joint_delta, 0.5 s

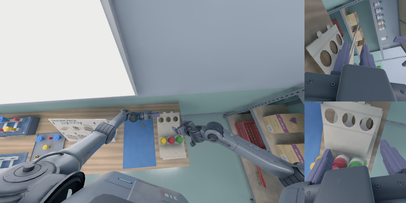R joints 54 53 -93 121 -45 -39 94, 368 -148 231, 28 25 -93, 67 -74 0, 94. L joints 20 5 -6 20 -72 21 15, 433 25 112, 39 -91 -11, -43 -28 86, 24. Torso joints 684. Base. Head 15 69. Camera 214 15 971, 35 10 -93, 27 -96 0

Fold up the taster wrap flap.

R501500501501497501502500 L483545326595532672487499 T499 B500500500 E500500
